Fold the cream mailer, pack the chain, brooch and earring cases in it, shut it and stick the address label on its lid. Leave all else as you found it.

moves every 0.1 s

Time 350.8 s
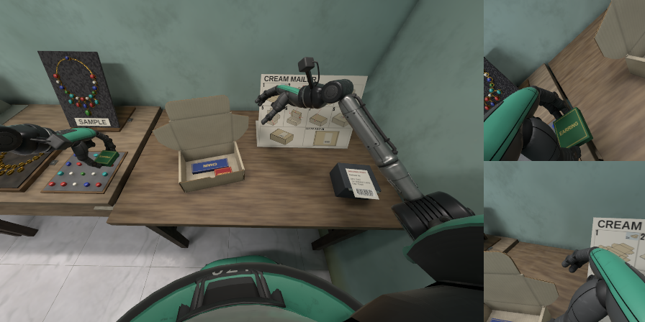C552 R516583366429570494490498599086t515496624i524597625m506597625r490540566l479539560e593582276 L389601332500600501488501401047t515485624i524423626m506423625r490457556l478458551e370535227 E493549

Re496497498
R500502500
L500499501
hold
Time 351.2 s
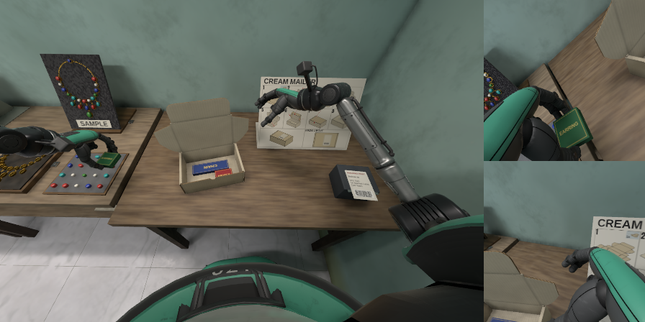C552 R516584366429570494490499600086t515496624i524597625m506597625r490540566l479539560e592582275 L389603332500600501488501401047t515485624i524423626m506423625r490457556l478458551e370536227 E493549

hold
L520503500500510500500
L540507501500520500500
L550509502500524500500
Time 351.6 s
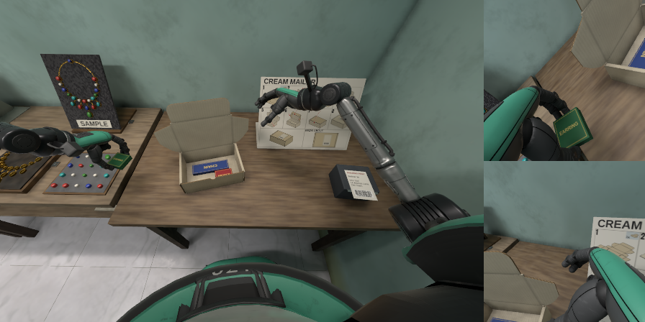C552 R516584366429570494490499600086t515496624i524597625m506597625r490540566l479539560e592582275 L397604333500600501474501403047t515485624i524423626m506423625r490457556l478458551e371537230 E493549

L550508502500524500500e503518516
L549508501500524500500
L548509500500524500500
L548507501500524500500
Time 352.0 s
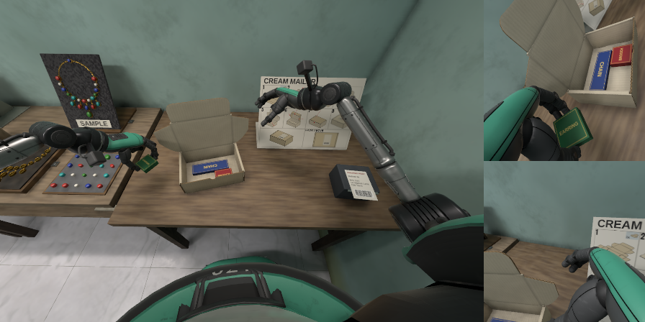C552 R516584366429570494490499600086t515496624i524597625m506597625r490540566l479539560e592582275 L421608333500600501438500422047t515485624i524423626m506423625r490457556l478458551e373545238 E493549

L549508501500524500500
L549508502500524499500
L549508502500524500500
L549508501500524500500
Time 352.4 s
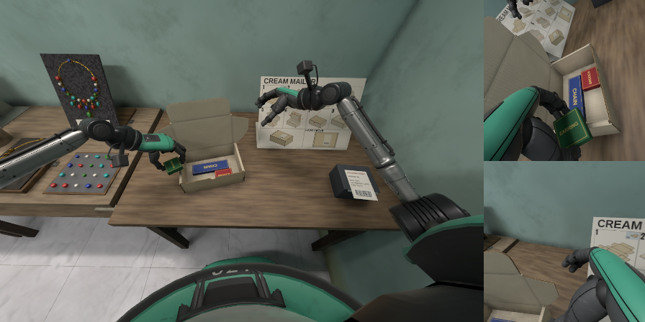C552 R516584366429570494490499600086t515496624i524597625m506597625r490540566l479539560e592582275 L442612334500600500414500449047t515485624i524423626m506423625r490457556l478458551e378554249 E493549

L548510501500524500500e521516532
L542515500500521500500
R500500500 L534522500500517500500
L520531499500509500500
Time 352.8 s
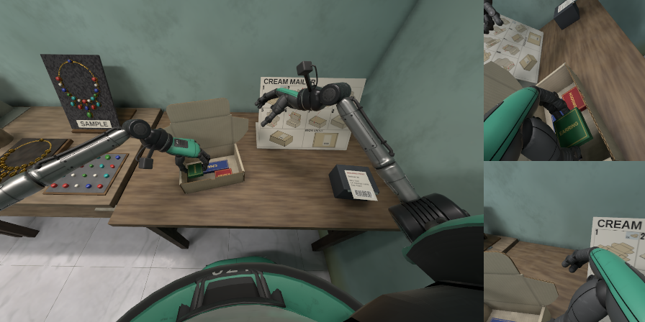C552 R516584366429570494490499600086t515496624i524597625m506597625r490540566l479539560e592582275 L458620334500600500403500475047t515485624i524423626m506423625r490457556l478458551e387562262 E493549

L507535498500503500500
L500534498
L499528500
L500522501
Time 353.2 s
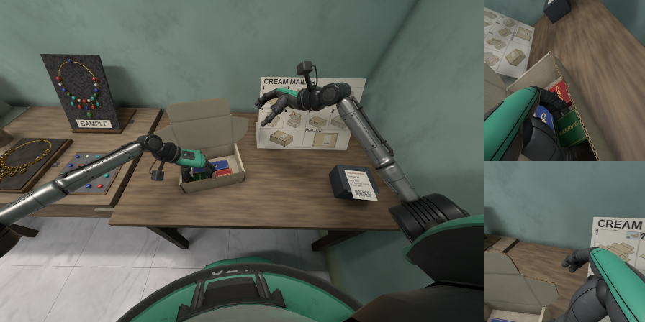C552 R516584366429570494490499600086t515496624i524597625m506597625r490540566l479539560e592582275 L459633334500600499403500476047t515485624i524423626m506423625r490457556l478458551e392568263 E493549

L500517501
L500510500
L500503500
hold
hold
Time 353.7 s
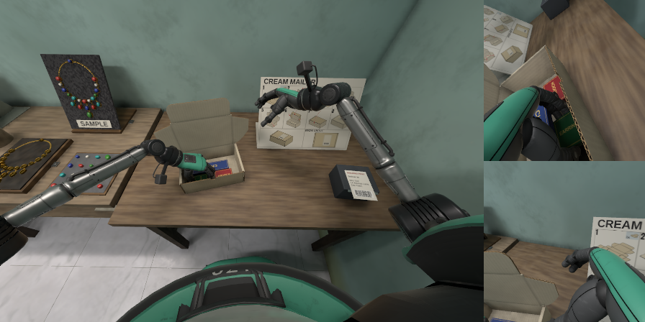C552 R516584366429570494490499600086t515496624i524597625m506597625r490540566l479539560e592582275 L459637334500600500403500476047t515485624i524423626m506423625r490457556l478458551e393569263 E493549

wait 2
L500500500t500492499i499504499m500503499
L500501500t501500500i500501500m500501500
Lt500501500i500499500m500499500
Lt500501500i500498500m500498500
Lt500501500i500498500m500498500
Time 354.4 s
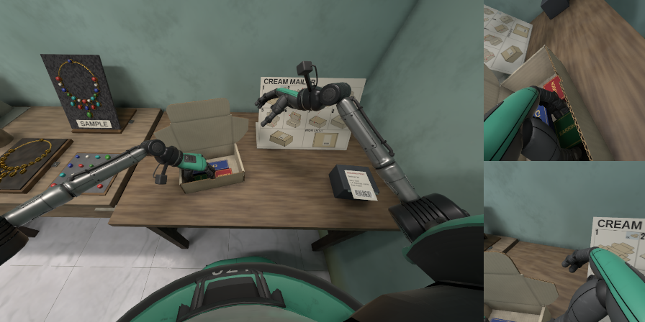C552 R516584366429570494490499600086t515496624i524597625m506597625r490540566l479539560e592582275 L459638334500600500403500476051t515487624i524421625m506421625r490457556l478458551e393570263 E493549

L500498500t500502500i500497500m500497500
L500491500t500506500i500493500m500493500r500501504l500501503
L499482500t500505500m500494500r500501503
L499471499r500502506l501502506e491487500
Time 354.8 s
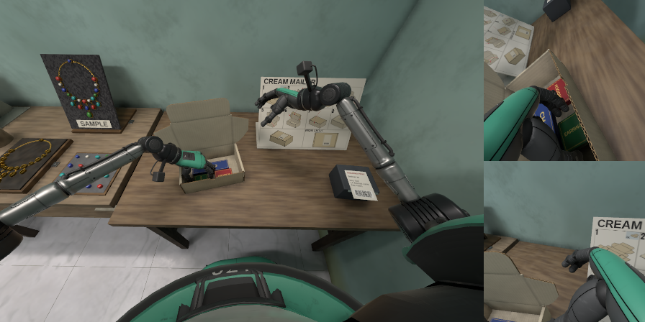C552 R516584366429570494490499600086t515496624i524597625m506597625r490540566l479539560e592582275 L459633334500600500403500476063t515492624i524415626m506414625r490458559l478460554e392568262 E493549

L499463499r500501504e489484500
L499459499r500500504l500500503e490484500
L499462498r500500502l500500502
L499475499r500500502
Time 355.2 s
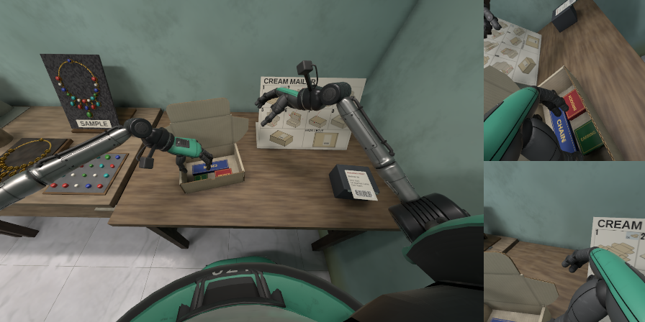C552 R516584366429570494490499600086t515496624i524597625m506597625r490540566l479539560e592582275 L458616333500600500403500476064t515493624i524414625m506414625r490459564l478461558e388562262 E493549

Lr500500502
Lr500500502l501500501
hold
R499500502500499500500t500503500i500496500m500497500 L498498500500498499500t500497500i500503500m500503500
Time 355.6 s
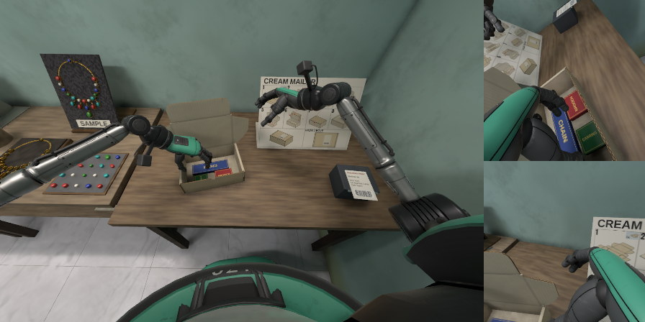C552 R516584366429570494490499599086t515497624i524597625m506597625r490540566l479539560e592582275 L458616333500600500403500476064t515493624i524414625m506414625r490459566l479461559e387561262 E493549

R492500515500493499500t500509500i500490500m500492500 L488487503497490495500t500491500i500508500m500508500
R484500526500487499500t500512500i500487500m500488500 L476477506495482490500t500488500i500512500m500512500
R487499521500490499500t500512500i500487500m500488500 L469474507494478488500t499489500i500511500m500511500
R494499508500496500500t500511500i500487500m500488500 L470474505493477488500t500491499i499504499m500505499r500500499l500500499
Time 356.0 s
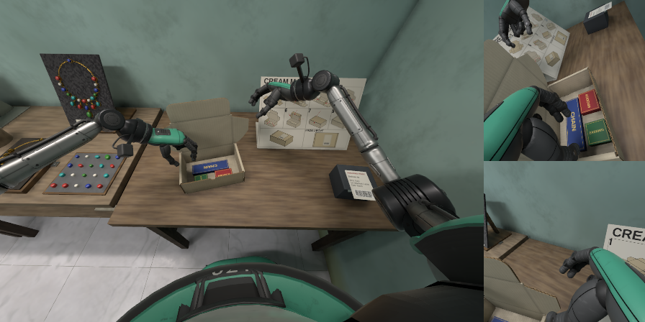C552 R512584373431571484477499597061t515508624i524583625m506585625r490540566l479539560e586579284 L450608335512599495411509455041t515482624i524426626m506426626r490459566l479461559e382558256 E493549

Rt500511500i500488500m500488500 L473475504493477489500t500501500i500502500m500502500r500501500l500500501
Rt500510500i500495500m500493500 L475476503494477489500t500501500l500500501
Rt500502500i500497500m500495500 L475479504494477489500t501488498i500508499m500507498r500500499l500500499
Rt500503500m500497500 L475481505494477488500t500499500i500501500m500501500r500500501l500500499
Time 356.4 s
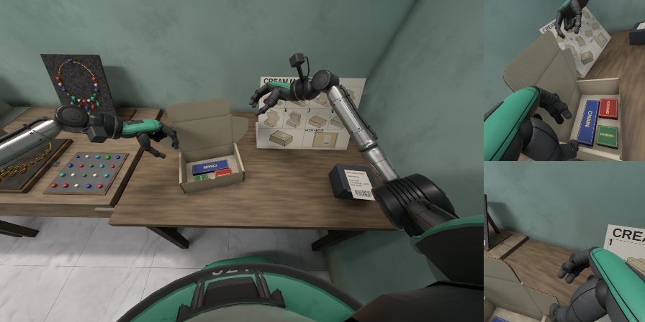C552 R511584373431571484477499597039t515519625i524573625m506573625r490540566l479539560e585579285 L439596337533594494438517424027t516474623i524432625m506431624r490460565l479461559e376552247 E493549

Ri499498500 L476483506493477488500t500494499i500503499m500503499r500499500
Rt501512498i499494499m500495498r500501498l500501498 L478484507493477488500t499505501i500497501m500497501r500500501l500500501
Rt500502500i500499500m500498500r500501500l500501500 L480485507494477489500
Rm500501500r500500501l500500501 L481487508494477489500
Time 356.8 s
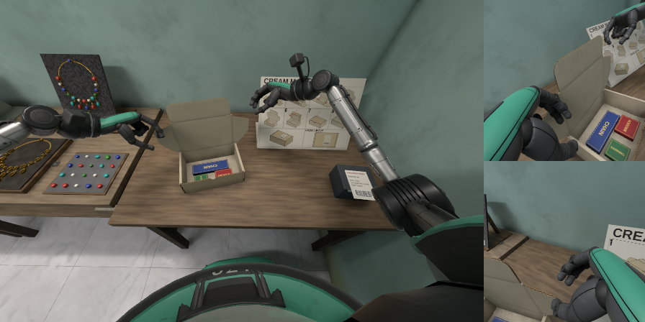C552 R512584373431571484477499597029t515525624i524570625m506570625r490541565l479540559e585579285 L430589340550587500471517406033t515477624i524429626m506429625r490460566l478461560e373547239 E493549

Ri500503501 L482489509494477489500i500499500
Rt500498500 L483490510494477488500
R500500500 L485492511494477488500
L487494512494477489500
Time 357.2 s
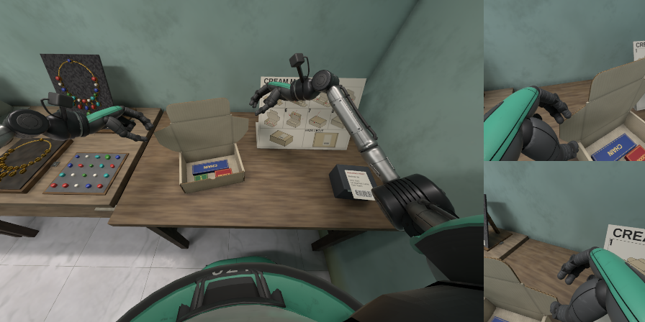C552 R512584373431571484477499597034t515522624i523572626m506572625r490540566l479539560e585579285 L424585345562577512507510401035t515478624i524428626m506429625r490460566l478461560e372544235 E493549

L488494513494477489500
L489495512494479489500
L493497508496486493500
hold
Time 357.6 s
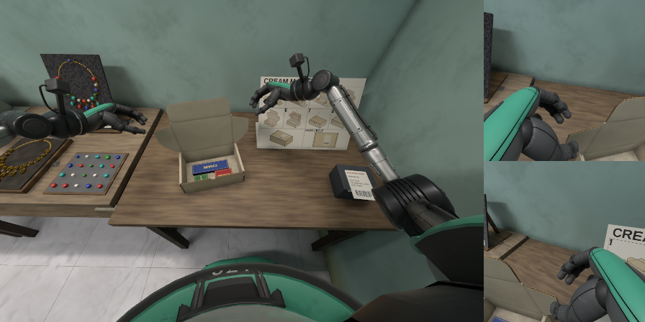C552 R512584373431571484477499597035t515522624i523572626m506572625r490540566l479539560e585579285 L420584350567571523531501405035t515478624i524428626m506429625r490460566l478461560e372543235 E493549

hold
hold
hold
hold
L500500499
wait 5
Le501509498
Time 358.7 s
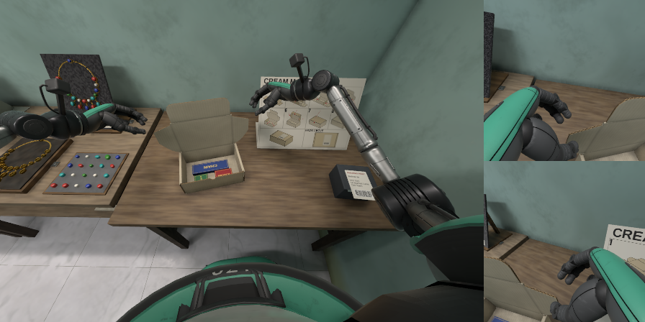C552 R512584373431571484477499597035t515522624i523572626m506572625r490540566l479539560e585579285 L420584350567571523532501405035t515478624i524428626m506429625r490460566l478461560e372542234 E493549

Le502515497
Le503516498
Le504517499
Le505520498
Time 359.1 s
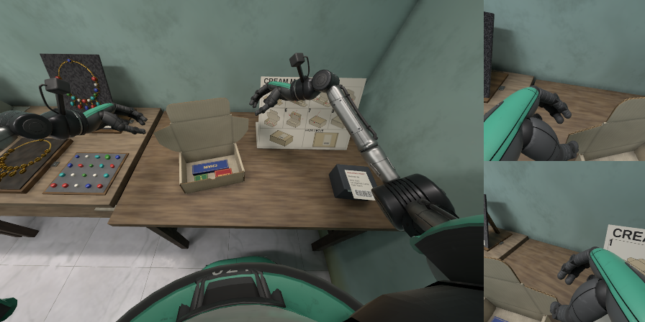C552 R512584373431571484477499597035t515522624i523572626m506572625r490540566l479539560e585579285 L420583350567571523532501405035t515478624i524428626m506429625r490460566l478461560e373549234 E493549

Le506523498
Le508526499
L501500500e511530498
Le515534500
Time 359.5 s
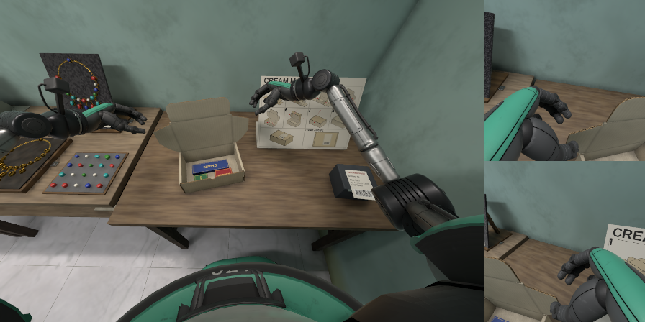C552 R512584373431571484477499597035t515522624i523572626m506572625r490540566l479539560e585578285 L420583350567571523532501405035t515478624i524428626m506429625r490460566l478461560e376560233 E493549

Le519536502
Le522537504
Le525536506
Le521527506
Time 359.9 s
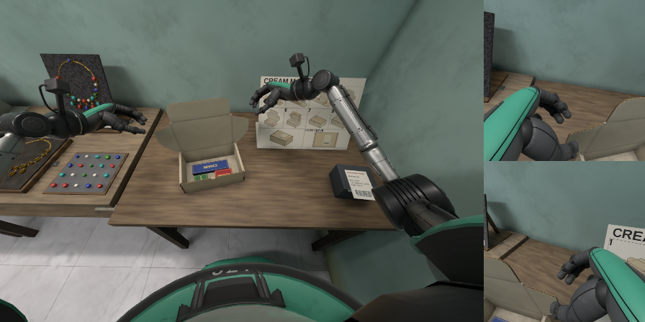C552 R512584373431571484477499597035t515522624i523572626m506572625r490540566l479539560e585579285 L420583350567571523532501405035t515478624i524428626m506429625r490460566l478461560e386576234 E493549

hold
hold
hold
R492507499t500504500i500495499m500496500 L506506503500501500500t500495500i500505500m500504500
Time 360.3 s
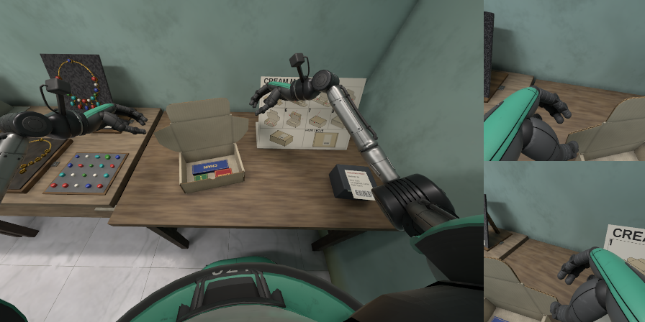C552 R512584373431571484477499597035t515522624i523572626m506572625r490540566l479539560e585579285 L420584350567571523532501405035t515478624i524428626m506429625r490460566l478461560e388579235 E493549

R485515498t500505500i500494499 L512514506500502500500i500506500m500505500
R482519497499500500500t500505500i500495500m500496500 L514518508500502500500t500495500i500506500m500505500
R482518497t500504500i500497500m500496500 L515517508500502500500t500496500i500506500m500505500
R482518497t500504500i500496500m500496500 L515516508500502500500t500496500i500506500m500505500
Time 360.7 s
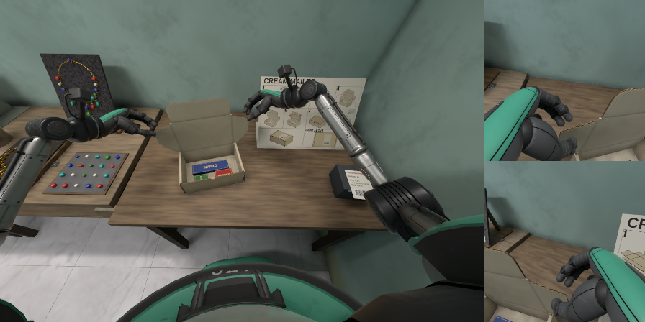C552 R506590372431571483477500597024t515527624i523566625m506567625r490540566l479539560e582581284 L425589352568571521529500404023t515473624i524435626m506434625r490460566l478461560e391581238 E493549

R483516498t500504500i500496500m500496500 L514516507499502500500t500496500i500506500m500505500
R489510498t500504500i500496500m500496500 L508510504t500496500i500506500m500505500
Rt500504500i500496500m500496500 L503503501t500496500i500506500m500505500
Rt500504500i500496500m500496500 Lt500496500i500507500m500505500
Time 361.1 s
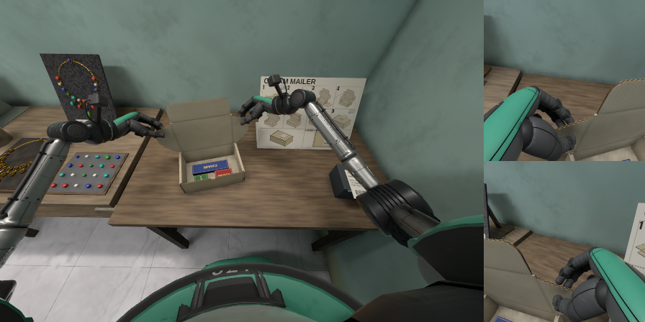C552 R500596371431571484477500597014t515532624i523561625m506562625r490540566l479539560e579583283 L429595355568571519527499404011t515468624i524442626m506440625r490460566l478461560e393583240 E493549

Rt500504500i500496500m500496500 Lt500496500i500506499m500505500
Rt500504500i500496500m500496500 Lt500495500m500505500
R500500500t500504500i500496500m500496500 Lt500495500m500505500
Rt500504500i500495500m500496500 Lt500498499m500501499
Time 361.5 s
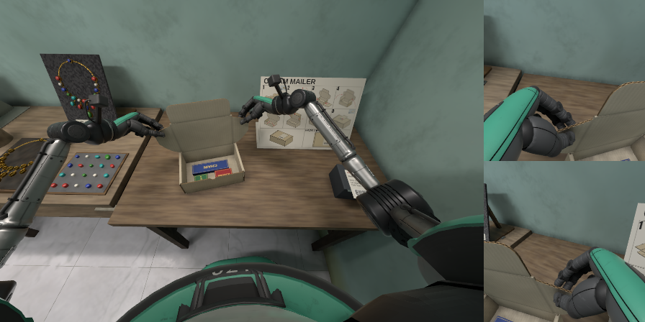C552 R500596371431571484477500597005t515537624i524556625m506557625r490540566l479539560e579583284 L430595355568571519527500404001t515463625i524448626m506447626r490460566l478461560e393583240 E493549

Rt500499500i500495500m500496500 Lt501495498i499504499m500502498r500500498l501500499
Rm500495500 Lt501490496i498507497m500503497r500500497l501500497
R500500500500501499500t500506498i499499499m500499499r500500499l500500499 Lm500504498r500500497
R500500498500507499500t500512496i499499498m500500498r500500497l500500497 L500499498500494500500t501489496r500500497l501500497
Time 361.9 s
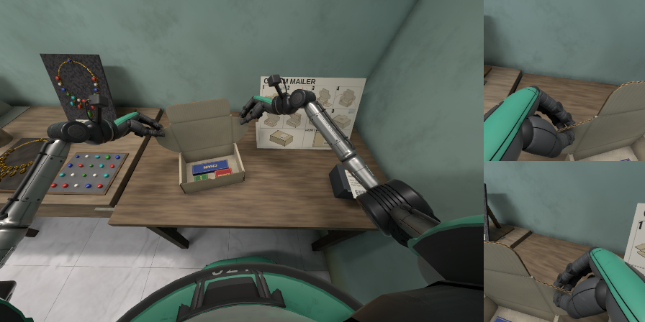C552 R500596372431571484477500597001t516536625i524552625m506552625r490540566l479539560e579583284 L430595355568571519527500404000t515462624i524449625m506447624r490460564l479461557e393583240 E493549

R501500496500513500500t501515495i499497498m500499498l501500497 L501499496500487500500r500500497
R501500494500516500500t501512496m500496498r500500497l501501497 L502499495500484500500t501490497i498507498m499504498r500500497l501500498
R501500494500517500500t501509497i499495498m500494497r500500497l501501497 L502499495500484500500r500500497l500500498
R501500494499517500500r500500497 L503499494500484499500
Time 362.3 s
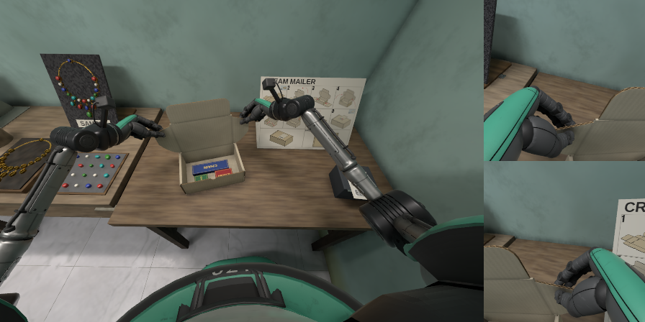C552 R500596370430571499499500600000t515540624i524553625m507555625r490540562l479540556e580587278 L430595354562571533547500412000t515462624i524450625m506447625r490460560l479461554e395586236 E493549

R500500493499517500500r500500497l500500498 L504500494499484499500i498505498m500505498r500499497l500500498
R499500492499516500500 L505500493498484499500
R498500491498516501500i499496499m499493497r500501497l500500498 L506499493498484499500
R496500490498516501500 L508499493499484499500t503490497m499507497r499499499l500499499
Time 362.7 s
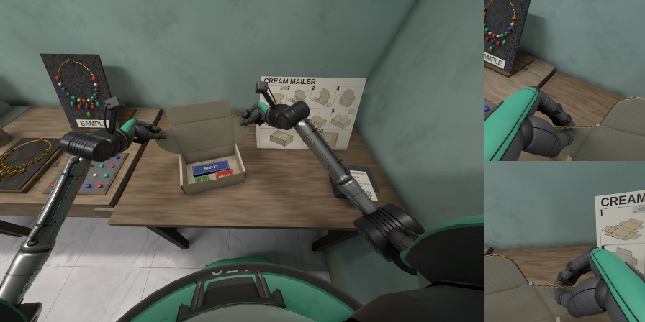C552 R500596368431571516524502597000t514540624i523552625m507556625r490540559l479540553e577592273 L431595351554571546567497426000t513462624i523450625m506445626r490459557l479461553e402592233 E493549

R495500490498516501500 L509500494499484499500
R493500490497516501500t503509498m499491496r499501498l500501499 L511500495498484498500
R491501489497516501500 L513500495498485497500t505491497m500509495r500499499l500499499
R489501488498516501500t505507498r500501499l500501499e479508493 L515500494499485498500
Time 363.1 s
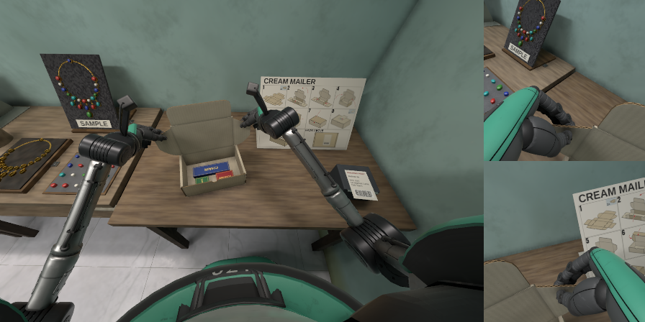C552 R500595365436571530547505588000t513542623i523553625m507558626r490542556l478541552e570596269 L433594349542570557583495445000t512460623i523449625m506444626r490458557l478459552e412597233 E493549

R488502486498516502500e479508493 L516502493499485498500
R487504485499516503500i499493497m499489495r500501499e479508491 L518503492500485497500t506494498i499507497r500499499l500499500
R488506485500516503500m499493497e484506493 L517504492501485497500
R489506485501515503500e490503497 L517504492503485498500
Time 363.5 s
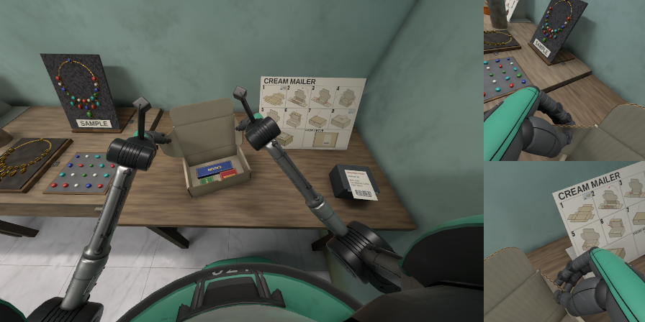C552 R498595361442569544565507575000t517540624i524556626m506553624r490542556l478541551e562599265 L437595346532569565593493463000t512460623i524449625m507444626r490458556l478458551e422601234 E493549

R489507485501515503500t500510496i498492497m500497498e493501499 L518505493503485498500t507493499e522506499
R488508485502514504500e493500501 L518507494503485498500e521505501
R487508487502513504500e492499503 L516507495503487498500e515503503
R490507492500508502500e494500503 L511505497502492498500e507501503
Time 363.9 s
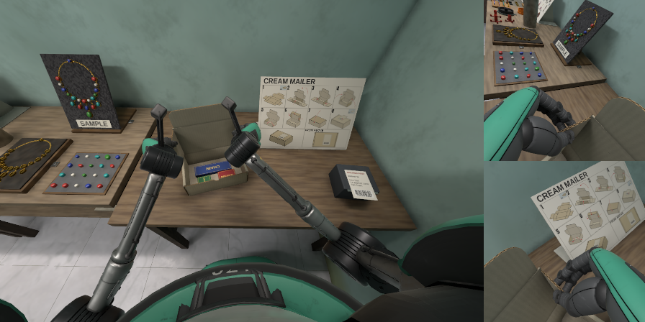C552 R495597355452563561583508556001t518539624i525557626m506554624r490543556l478541551e560600265 L442596342515564576599491487000t515462624i524448626m506448624r490457556l478458551e429603233 E493549

Lt504490497m499505498
Rt498509497
R495504499
R496505497499497500500 L504503501499501500500t503490496m500502498
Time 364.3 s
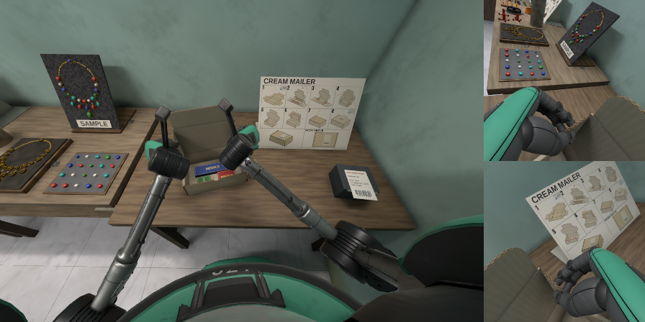C552 R494597355454563563584508553001t518539624i525557626m506554624r490543556l478541551e559599266 L443596342513562577599490490000t516462625i524447626m506449624r490457556l478458551e430603234 E493549

R500509488502496501500t498508497m500497499 L509505494501499501500t503491497i498507498m500502499
R505514479506495501500t497507498 L515507485503498501500t502492497
R506520475509496502500i497492498m500498500 L515512480506499502500t502493498m500502500
R505524476511497503500t497506498 L512516480509501503500t501494498
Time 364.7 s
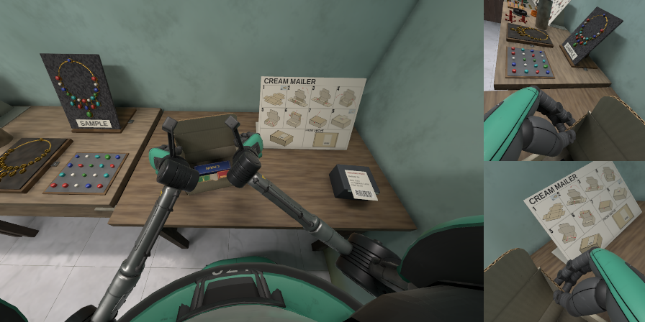C552 R497601348451555567582505556001t517539624i525557626m507554625r490543556l478541551e567601258 L446599336509558581600493494000t517462624i525446627m506448625r490457556l478458551e431604227 E493549

R503529477512498503500t498506498r500501500e526500474 L510521481510502503500
R501531480512498503500t498505498e522498479 L509523483511501503500t500494498m500501499r500500501
R501533484509498502500r500500501 L508525485511501503500
R501534487505498502500 L508526487510502503500
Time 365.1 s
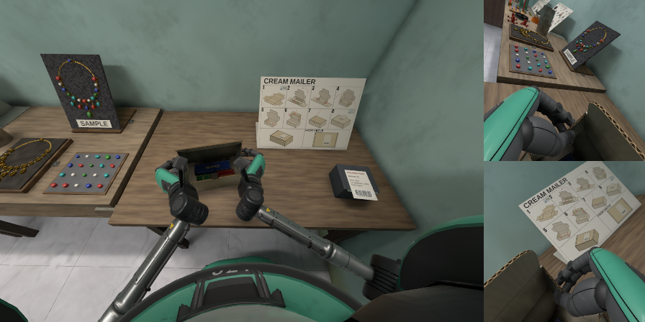C552 R499609341448541575582499557002t517539624i524558627m507554625r490543556l478541551e576601248 L448605330507546588600498493001t517462624i525446627m506448625r490457556l478458551e427602215 E493549

R500531491502498501500 L506527489507502502500e490495488
R499526495m499499499 L505526492l501501501
R498517498500499499500l500500501 L504525495501501500500
L504521497t500494498
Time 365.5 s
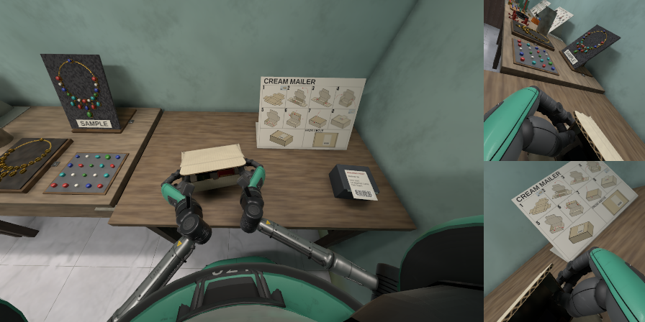C552 R500620338447536577582498558001t516539624i524557627m506553624r490543557l478541551e577601245 L450616325506537593600501493001t517462624i525445627m506448624r490457557l478459552e424601210 E493549

Ri499492497 L503513499t500495498m500501499
L503508500
L503506500498502501500
Lt496496498m500501500
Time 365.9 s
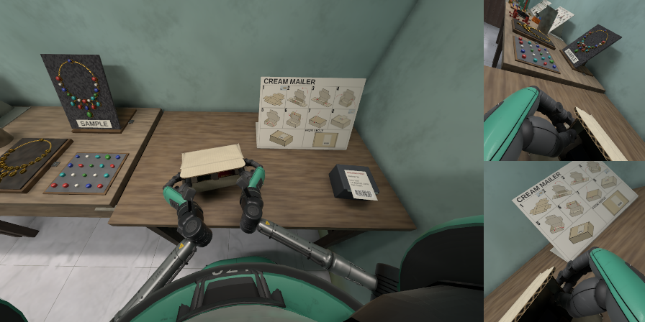C552 R500620338447536577582497558002t515538624i524557626m506553624r490543557l478541552e577601245 L450618325506536593600501493000t519462624i525445627m506449624r490457557l478459552e424601210 E493549

hold
Rt501504499i499494498 Lt497497499i498508497m500500501
Rt500501499i500498499 Lt499499500i499503499m500500499
R498503499t500499500i500501500m500501500 L502504501t501500500i500499500m500499499
Ri500501500m500502500 L502502501t501501500i499499500m500499499
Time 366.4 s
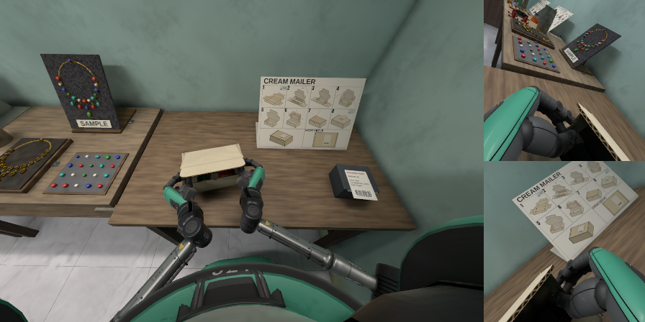C552 R499620338447536576582497558004t515538624i524559626m506554624r490543557l478541552e577601245 L450619325507537593600502492003t519463624i526442627m506448623r490457557l478459552e424601210 E493549

R499502500t499498500i500501500m500502500 Lt501502500i499499500m500498500
Rt500497500i500502500m500503500 L501500501t500503500i499499499m500497500
R500501499t500494500i499505499m500506500r500499501l500499501 L501499499t499506500i499495499m500493501r500501501l500500501
R502498489t500489500i500510499m500514501r500498503l501499504 L503497490t498511500i499487498m500486501r500502503
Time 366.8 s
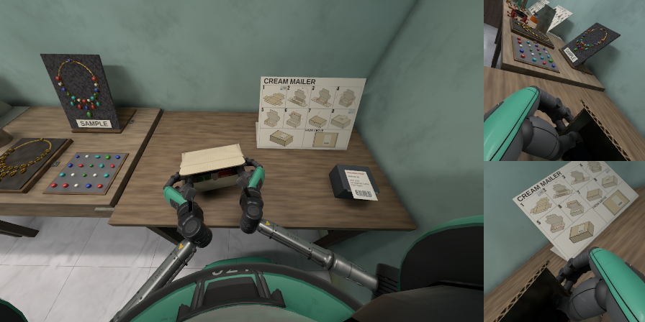C552 R499619337447537576581498558014t515533624i524564626m506559624r490542558l478541553e577601245 L450618324507537592600502491013t519468624i525437627m506441624r490458558l478459553e424601210 E493549

R505495479t500489500i499512498m500518501r500497504l500500503 L505495479500500500500t497510500i499486497m500484501r500503504l501503503
R506493474i499510498m499515500r500499506l500500503e513496488 L506493474t497505500i499493498m500487500r500501506l501503504
R505493476i500502500m500504500e512496490 L506492475i499501500m500497500
R503496485i500498501m500497500r500501503l500500502 L503496485i500504501m500503501r500499503
